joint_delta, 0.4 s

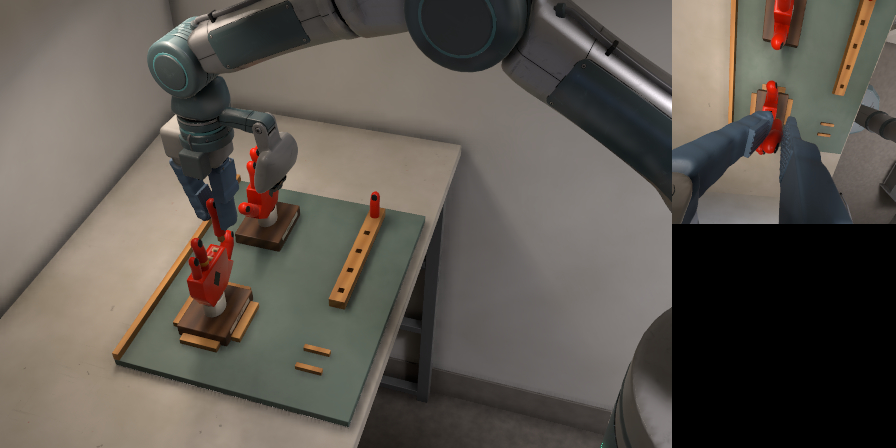R joints 3 56 63 -1 63 -93, 730 -36 198, -4 -1 -100, -100 -1 4, 15. Torso joints 294. Camera 213 618 902, 35 -66 -66, -90 -44 -3

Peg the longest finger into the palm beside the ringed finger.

R486534458502507451485
